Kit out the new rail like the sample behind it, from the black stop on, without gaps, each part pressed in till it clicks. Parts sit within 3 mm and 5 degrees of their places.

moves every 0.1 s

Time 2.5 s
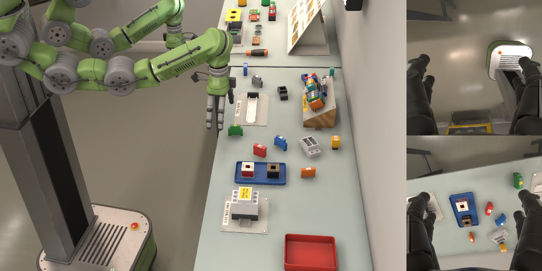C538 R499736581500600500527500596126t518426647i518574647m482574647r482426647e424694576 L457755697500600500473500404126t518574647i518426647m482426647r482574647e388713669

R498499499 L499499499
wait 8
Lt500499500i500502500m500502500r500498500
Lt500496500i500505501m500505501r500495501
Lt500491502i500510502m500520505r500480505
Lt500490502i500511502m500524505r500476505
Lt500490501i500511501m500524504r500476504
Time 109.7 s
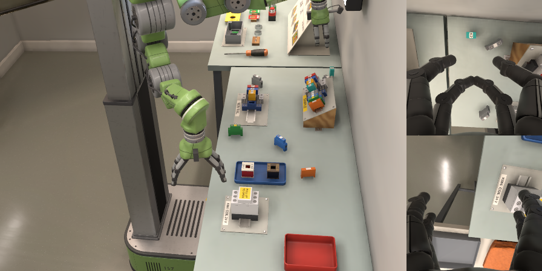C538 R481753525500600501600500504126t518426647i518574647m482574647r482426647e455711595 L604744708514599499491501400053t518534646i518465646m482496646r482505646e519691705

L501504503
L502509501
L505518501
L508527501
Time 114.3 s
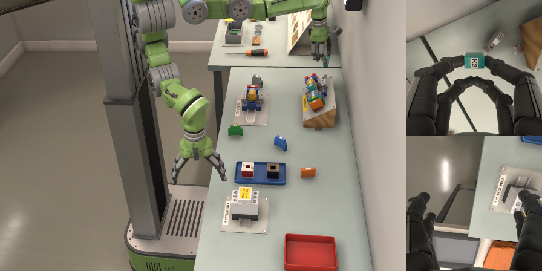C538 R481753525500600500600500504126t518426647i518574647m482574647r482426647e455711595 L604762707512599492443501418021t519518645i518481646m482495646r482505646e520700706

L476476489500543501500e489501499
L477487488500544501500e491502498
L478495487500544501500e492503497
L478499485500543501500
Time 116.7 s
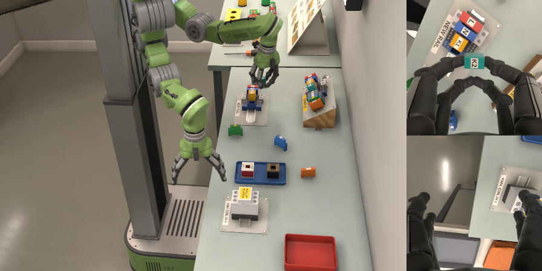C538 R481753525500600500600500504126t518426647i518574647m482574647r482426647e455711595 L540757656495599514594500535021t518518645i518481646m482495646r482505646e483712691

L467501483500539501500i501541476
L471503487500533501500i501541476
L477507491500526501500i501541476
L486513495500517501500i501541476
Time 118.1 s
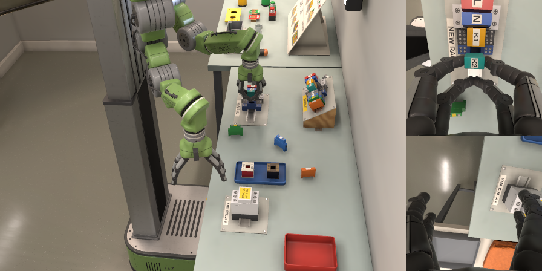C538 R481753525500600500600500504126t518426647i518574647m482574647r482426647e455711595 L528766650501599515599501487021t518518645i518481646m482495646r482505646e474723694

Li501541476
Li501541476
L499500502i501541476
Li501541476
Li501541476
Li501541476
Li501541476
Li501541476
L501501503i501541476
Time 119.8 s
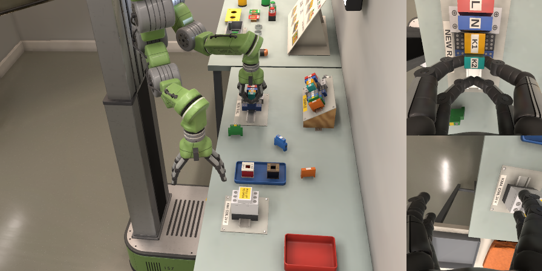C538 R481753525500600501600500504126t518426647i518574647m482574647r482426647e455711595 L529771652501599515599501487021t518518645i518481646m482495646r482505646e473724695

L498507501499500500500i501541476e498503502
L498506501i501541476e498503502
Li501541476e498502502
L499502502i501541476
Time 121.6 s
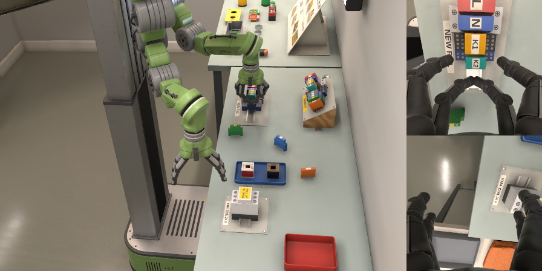C538 R481753525500600500600500504126t518426647i518574647m482574647r482426647e455711595 L528772652501599514599501487063t518540646i518461647m482495646r482505646e473724696

hold
L500494501
L500488501
L500485503499500500500
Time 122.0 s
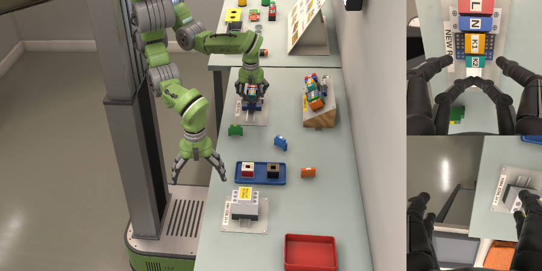C538 R481753525500600500600500504126t518426647i518574647m482574647r482426647e455711595 L529770652501599514599500487063t518539647i518460647m482495646r482505646e473723696

L500485507498500500500
Re500501500 L501489514495500500500e492492510
L502493520492500501500e488497513
L502497521491500501500e487502512
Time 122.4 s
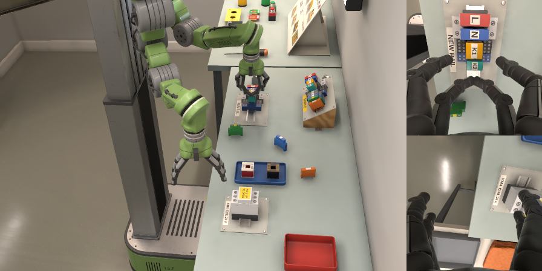C538 R481753525500600500600500504126t518426647i518574647m482574647r482426647e455711595 L529765657501600507599500487063t518539647i518460647m482495646r482505646e470720699

L501501517493500501500
L500505510
L500508504499500500500
L499510501
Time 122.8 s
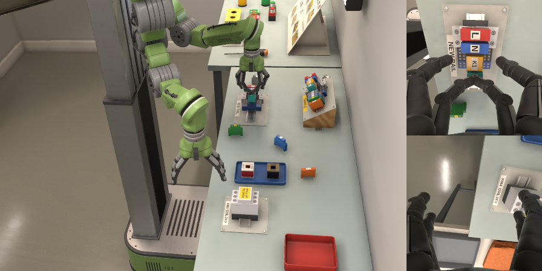C538 R481753525500600500600500504126t518426647i518574647m482574647r482426647e455712595 L530766661500600500599500486063t518539647i518460647m482495645r482505646e467722701

L498511501
L497514502
L498516502
L499514502
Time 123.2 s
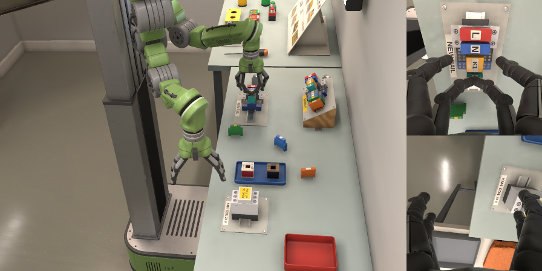C538 R480753525500600500600500504126t518426647i518574647m482574647r482426647e455711595 L529768661501600499599499486063t518539647i518460647m482495645r482504645e466723702

hold
hold
L499508502
L499502502
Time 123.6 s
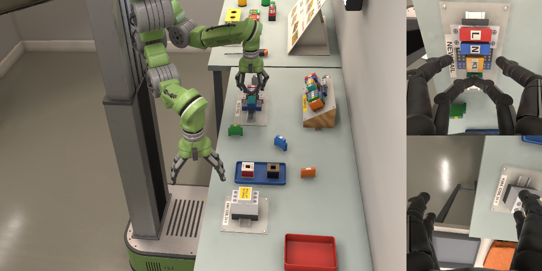C538 R480753525500600500600500504126t518426647i518574647m482574647r482426647e455712595 L529768661501600498599499486063t518539647i518460647m482495645r482504645e466723702

L499493503502501501500
L499486505501502500500
L500486512499506500500
L501493522498512500500
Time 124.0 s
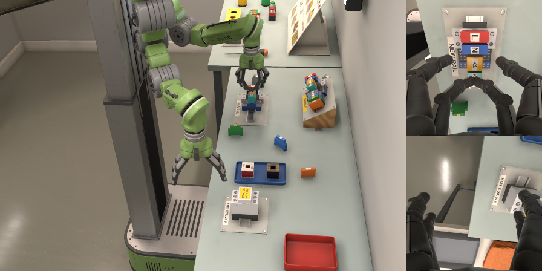C538 R481753525500600501600500504126t518426647i518574647m482574647r482426647e455712595 L530764663500600499598500482063t518539647i518460647m482495645r482504645e466721702

L504498535497519501500
L505500545496524502500
L507504551496527502500
L508507553496528502500
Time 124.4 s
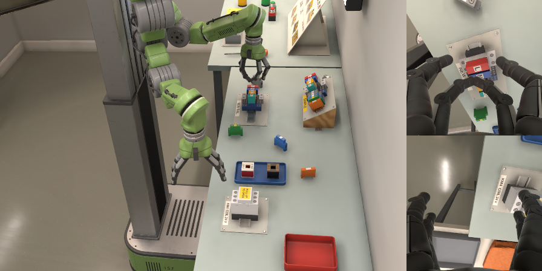C538 R480753525500600500600500504126t518426647i518574647m482574647r482426647e455711595 L532764680497600494588500452063t518539647i518460647m482495645r482504645e463723703

L507510548496526503500
L506511541497522503500
L504509529499516502500
L502506518500510501500
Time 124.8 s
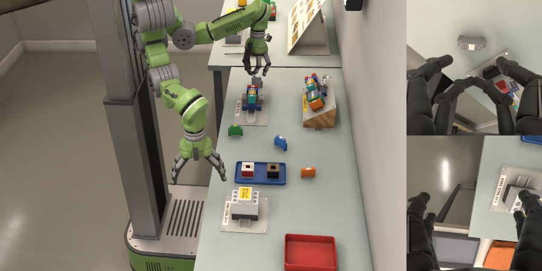C538 R481753525500600500600500504126t518426647i518574647m482574647r482426647e455711595 L534768697490599490568500427063t518539647i518460647m482495645r482504645e466725702

L501502508
hold
hold
L499500500
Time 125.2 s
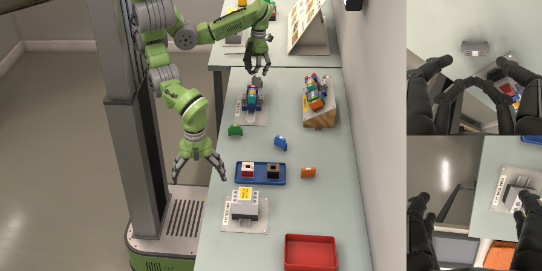C538 R481753525500600500600500504126t518426647i518574647m482574647r482426647e455712595 L535769699489599491566500424063t518539647i518460647m482495645r482504645e467725702

L499501500t501497500i500503500m500521489r500481490
L499504500t501495500i500505500m500499502r500501502
L499508499500499499500i500505500m500499501r500502501
L499513500t500495500i500505500
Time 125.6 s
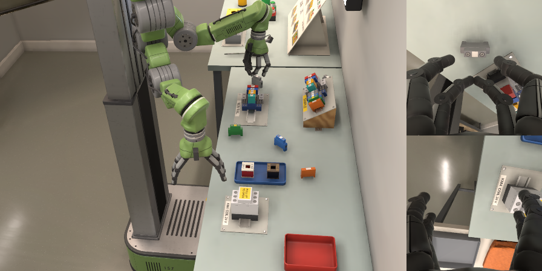C538 R481753525500600500600500504126t518426647i518574647m482574647r482426647e455712595 L535771699490599491566500425055t519535647i518464647m482493647r482506647e466727702

L500515500t500495500i500505500
L500514500t500495500i500505500
L499510500t500495500i500505500
Lt500495500i500505500
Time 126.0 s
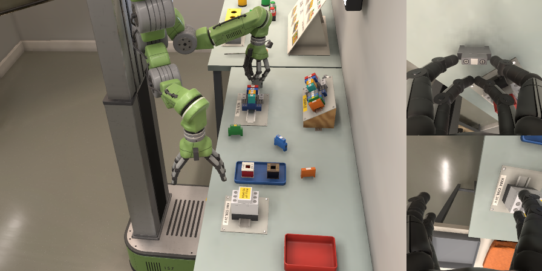C538 R481753525500600500600500504126t518426647i518574647m482574647r482426647e455712595 L535776699490599491566500425045t519530647i518469647m482493647r482507647e466730702

L499501501t500495500i500505500r500498500
Lt500495500i500505500
Lt500495500i500505500m500502500
Lt500494498i500509497m500508496r500492496
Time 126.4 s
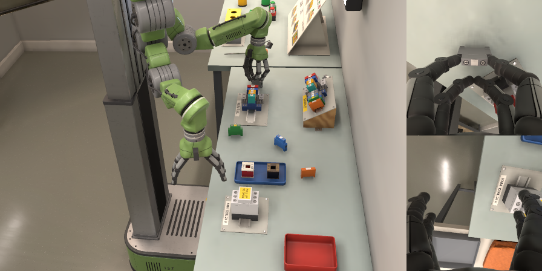C538 R481753525500600500600500504126t518426647i518574647m482574647r482426647e455712595 L535777699490599491566500425037t519525647i518472647m482493647r482507647e466730702

Lt500483494i500527490m500524486r500476486
Lt500472487i500542479m500537473r500463473
Lt500469485i500545476m500539470r500461470
hold
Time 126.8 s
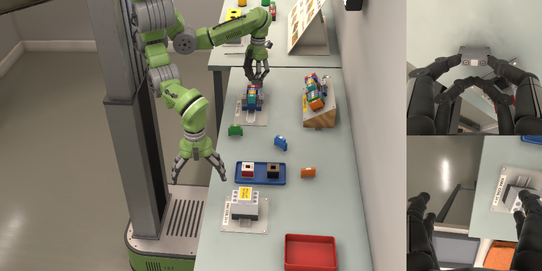C538 R481753525500600500600500504126t518426647i518574647m482574647r482426647e455712595 L535777699490599491566500425036t519524646i518473647m482495645r482505646e466730702

hold
L501494495500498500500
L503487488500496500500
L506475477500492500500
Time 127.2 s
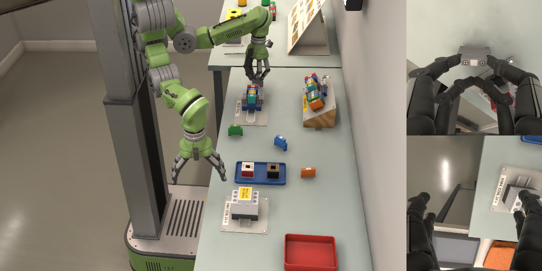C538 R481753525500600500600500504126t518426647i518574647m482574647r482426647e455712595 L535774696490599491568500427036t519524646i518472647m482495645r482505646e466729702

L509465466500487501500
L508459454500483501500
L505459445500480500500
L498468442499478500500
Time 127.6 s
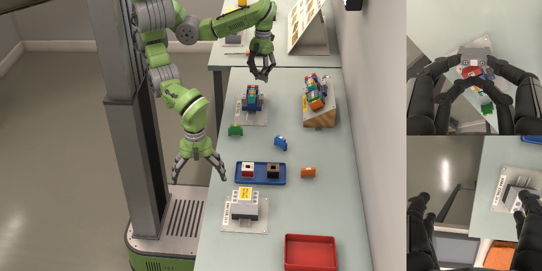C538 R481753525500600500600500504126t518426647i518574647m482574647r482426647e455712595 L539759678492599490583501444036t519524646i518472647m482495645r482505646e472718701

L491478442499477501500
L485489446499477501500
L481498450499479501500
Re500501500 L479507460499483500500e493495500
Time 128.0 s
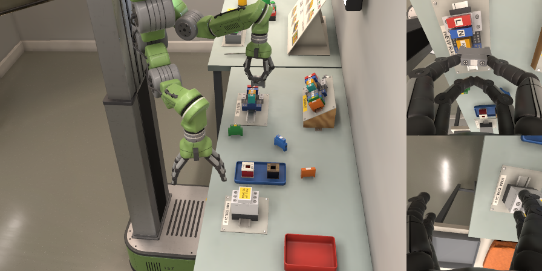C538 R481753525500600500600500504126t518426647i518574647m482574647r482426647e455712595 L534753655495599488596502473036t519524646i518472647m482495645r482505646e472713699

L481513470499487500500
L487520482499491500500
L493525491499495500500
L497525498
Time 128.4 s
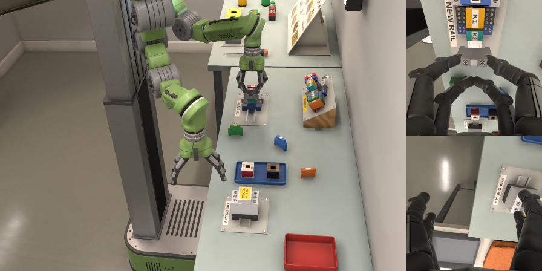C538 R481753525500600500600500504126t518426647i518574647m482574647r482426647e455712595 L528761646497599487599502487036t519524646i518472647m482495645r482505646e470715699

L498522500
L499515501
L500508501
L500503501
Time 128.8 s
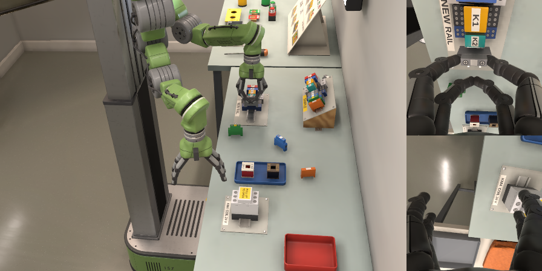C538 R481753525500600500600500504126t518426647i518574647m482574647r482426647e455712595 L528767646497599487599502487036t519524646i518472647m482495645r482505646e469718700

L499502501
hold
hold
hold
L500502503
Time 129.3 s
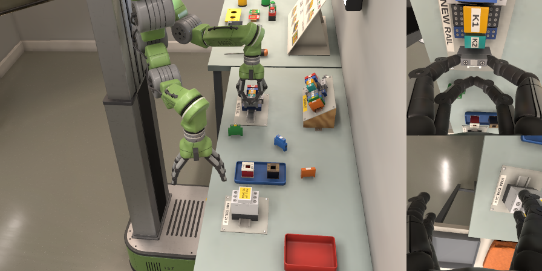C538 R481753525500600500600500504126t518426647i518574647m482574647r482426647e455712595 L528768646497599487599502487036t519524646i518472647m482495645r482505646e469718700

L500506505
L500508507
L500509507
L500510505
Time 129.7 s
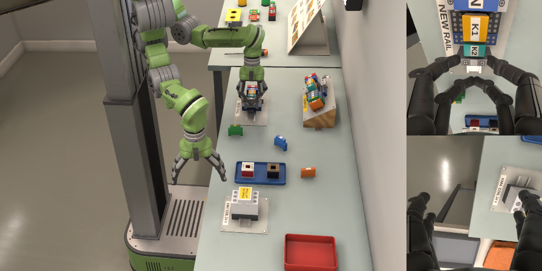C538 R481753525500600500600500504126t518426647i518574647m482574647r482426647e455712595 L528771648497599487599502487036t519524646i518472647m482495645r482505646e468719701

L500509503
L499509502
L498509502
L498510502
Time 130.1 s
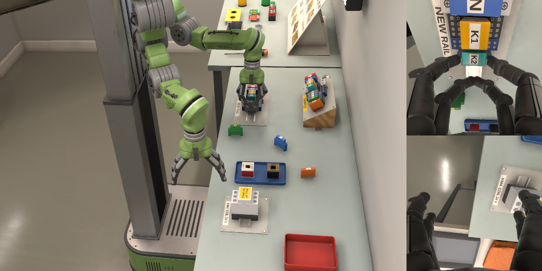C538 R481753525500600500600500504126t518426647i518574647m482574647r482426647e455712595 L528775648497599487599502487036t519524646i518472647m482495645r482505646e468721701

L498510502
L497514503
L497516503
L497516504
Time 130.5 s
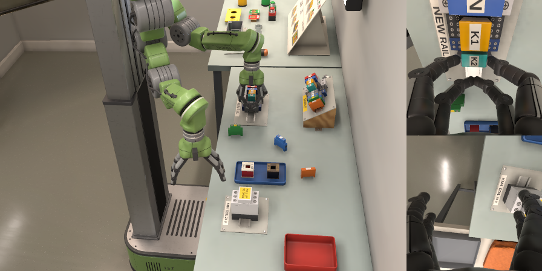C538 R480753525500600500600500504126t518426647i518574647m482574647r482426647e455712595 L528776648498599487599500487036t519524646i518472647m482495645r482505646e468721701

hold
L497511503
L498507503
L499502502499499501500
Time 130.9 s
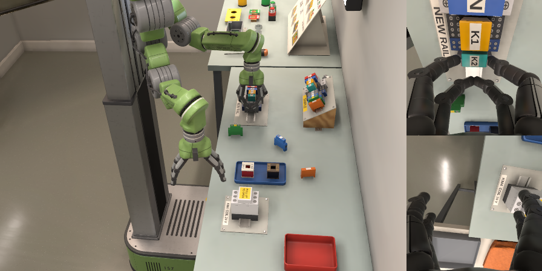C538 R480753525500600500600500504126t518426647i518574647m482574647r482426647e455712595 L528776648497599487599501487036t519524646i518472647m482495645r482505646e468721701

L499499502
L499498501
hold
hold
Lt500510500i500501499
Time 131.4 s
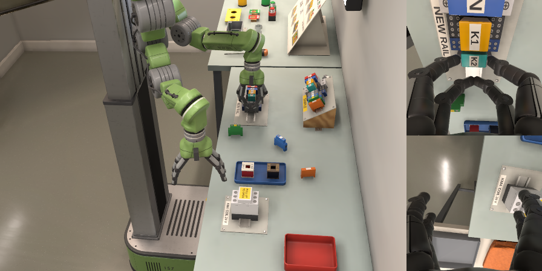C538 R481753525500600500600500504126t518426647i518574647m482574647r482426647e455712595 L528776648497599487599502487036t519524646i518472647m482495645r482505646e468721701

Lt500522500i500486501
Lt500523500i500485501
Lt500520499i500484501
Lt500502500i500493499
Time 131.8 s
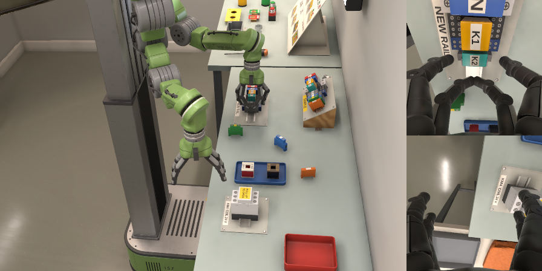C538 R481753525500600500600500504126t518426647i518574647m482574647r482426647e455712595 L528775648497599486599501488070t519546646i518460648m482495645r482505646e468721701

Lt500494501i500500499
Lt500492501i500503499
Lt500495501
hold
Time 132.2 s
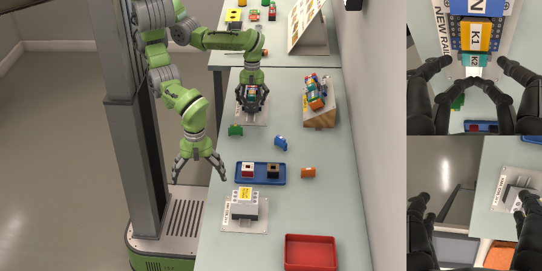C538 R481753525500600500600500504126t518426647i518574647m482574647r482426647e455712595 L528776648497599486599502488064t519540646i518460647m482495645r482505646e468721701

hold
hold
L500494501
L500487502
L503477506500497500500
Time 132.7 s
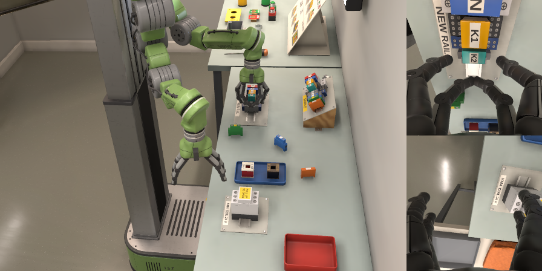C538 R481753525500600500600500504126t518426647i518574647m482574647r482426647e455712595 L528773648497599486599501488063t519540647i518460647m482495645r482505646e468720701

L508470513500492500500
L516471523501484500500
L525479534502476500500
L537489544502468500500
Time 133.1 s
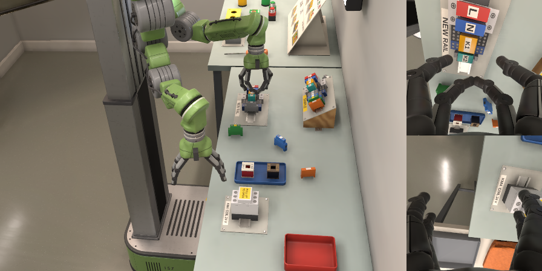C538 R480753525500600500600500504126t518426647i518574647m482574647r482426647e455712595 L535762657500599487600501509063t519540647i518460647m482495645r482505646e469715701

L546497550503461501500
L553500550504457501500
L558500547504456501500
L562501543503455501500
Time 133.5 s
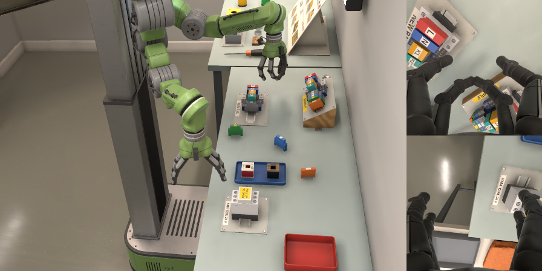C538 R481753525500600500600500504126t518426647i518574647m482574647r482426647e455712595 L557761677504600492577502563063t519540647i518460647m482495645r482505646e480713699

L564503538503455501500
L566506532503455501500
L567508526503456501500
L564509519502458501500
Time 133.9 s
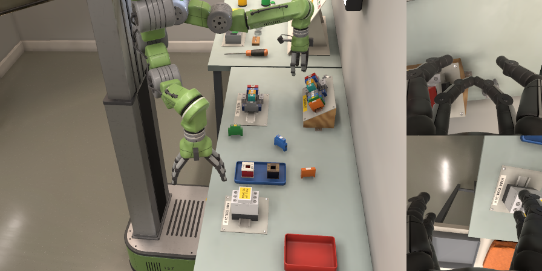C538 R481753525500600500600500504126t518426647i518574647m482574647r482426647e455712595 L584764691503600498524501597063t519540647i518460647m482495645r482505646e505707699

L562510513501461501500
L555510508501466501500
L549508504501470500500
L536506501500478499500e541480499
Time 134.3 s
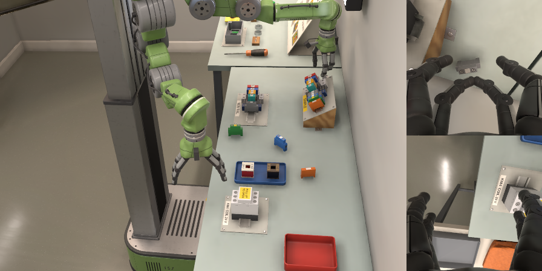C538 R481753525500600500600500504126t518426647i518574647m482574647r482426647e455712595 L607769695499600500474500596063t519540647i518460647m482495645r482505646e531695699

Re500497500 L524503500500486499500
L512502500500492499500
L505498499
hold
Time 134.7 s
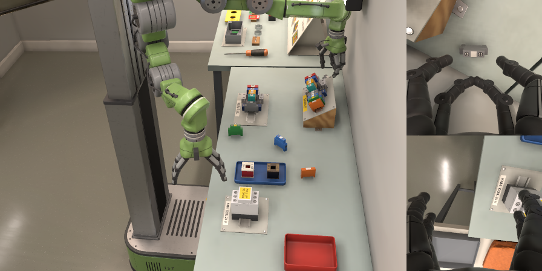C538 R481753525500600500600500504126t518426647i518574647m482574647r482426647e455711595 L614770695499600500460500592063t519540647i518460647m482495645r482505646e539690699

hold
hold
hold
hold
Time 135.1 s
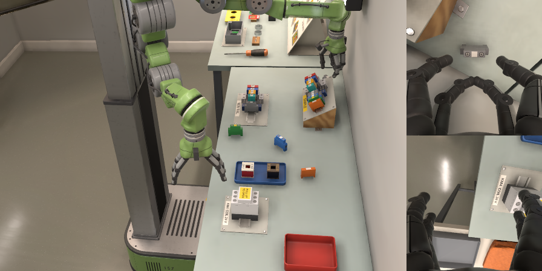C538 R481753525500600500600500504126t518426647i518574647m482574647r482426647e455711595 L614770695500600500460500592063t519540647i518460647m482495645r482505646e539691699

L498499500
hold
hold
L499499500
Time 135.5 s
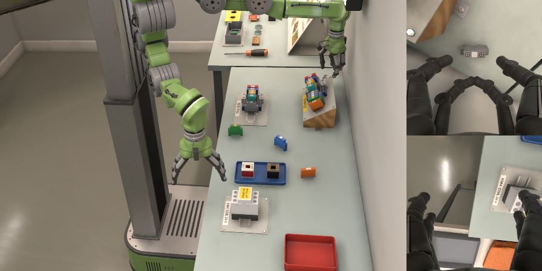C538 R481753525500600500600500504126t518426647i518574647m482574647r482426647e455711595 L614770695500600500460500592063t519540647i518460647m482495645r482505646e538691698

hold
L499500500t500496500i500503500m500513494r500486494
L498504500t500495500i500505500m500499501r500501501
L498508500500499500500t500495500i500505500m500499501r500501501
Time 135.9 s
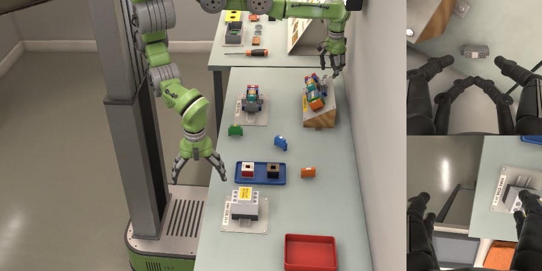C538 R481753525500600500600500504126t518426647i518574647m482574647r482426647e455711595 L614771694500600500460500592057t519536647i518463647m482494647r482506647e539691698

L498512500t500495500i500505500m500499500r500501500
L499514500t500495500i500505500
L498513501t500495500i500505500m500501500
L498508501t500495500i500505500m500498500r500499500
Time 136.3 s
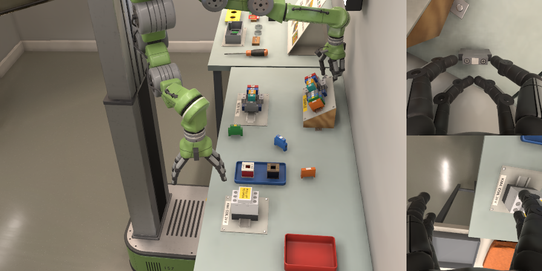C538 R481753525500600500600500504126t518426647i518574647m482574647r482426647e455711595 L614777694500600500460500591046t519530647i518469647m482493647r482507647e540692698

L499503501t500495500i500505500r500498500
Lt500494500i500505500m500499500
Lt500494500i500505500
Lt500494500i500505500m500499500
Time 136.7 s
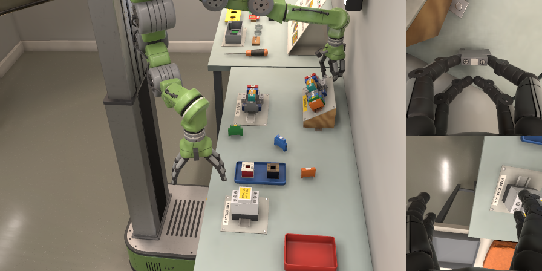C538 R481753525500600500600500504126t518426647i518574647m482574647r482426647e455711595 L614777694500600500460500591037t519525647i518472647m482491647r482506647e540692698

L498499500t500493498i500511497m500510496r500490495
Lt500482492i500529488m500526485r500474484
Lt500471486i500544478m500538473r500463472
Lt500469484i500546475m500539470r500461469
